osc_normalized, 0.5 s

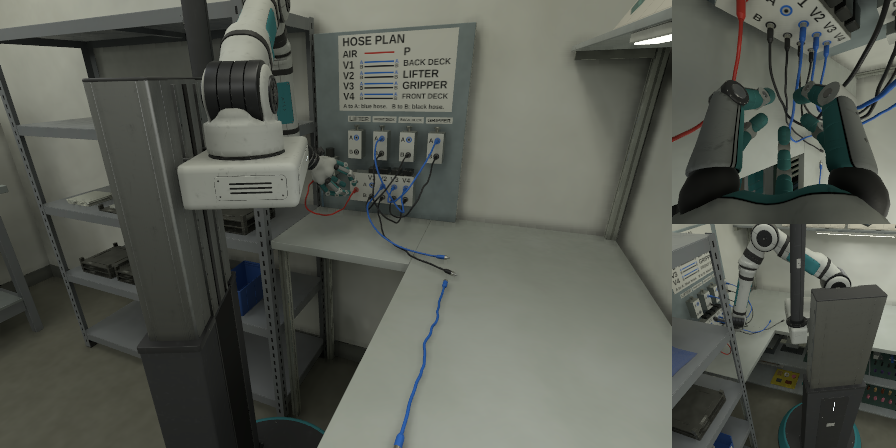R 272 530 175, 72 30 -62, 42 -91 5, 45, tips 0 -30 147, 29 -9 146, 18 25 147, -18 25 146, -29 -9 147. Base. Camera 224 -713 530, 1 93 -37, 100 -2 -2

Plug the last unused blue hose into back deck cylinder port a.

[0.047, -0.695, 0.006, -0.235, 0.363, 0.024, 0.43, 0.000, 0.000, 0.000, 0.000, 0.000, 0.000, 0.000, 0.000, 0.000, 0.000, 0.000, 0.000, 0.000, 0.000, 0.000, 0.000, 0.000, 0.000]
